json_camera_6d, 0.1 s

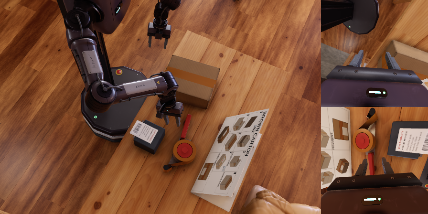R 56 71 1586, 17 68 72, -93 -14 35, 43. L -15 -311 1765, -10 62 78, 99 12 3, 66. Base. Camera 1624, 0 -42 -91
{"right": {"position": [0.056, 0.071, 1.586], "rotation": [-0.339, 0.722, -0.604, -0.926, -0.142, 0.350], "gripper": 0.043}, "left": {"position": [-0.015, -0.311, 1.765], "rotation": [0.070, -0.777, 0.626, 0.993, 0.116, 0.032], "gripper": 0.066}, "base": [0.000, 0.000, 0.000]}

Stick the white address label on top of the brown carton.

{"right": {"position": [0.031, 0.064, 1.578], "rotation": [-0.357, 0.723, -0.592, -0.894, -0.081, 0.440], "gripper": 0.040}, "left": {"position": [-0.015, -0.311, 1.765], "rotation": [0.070, -0.777, 0.626, 0.993, 0.116, 0.032], "gripper": 0.066}, "base": [0.000, 0.000, 0.000]}
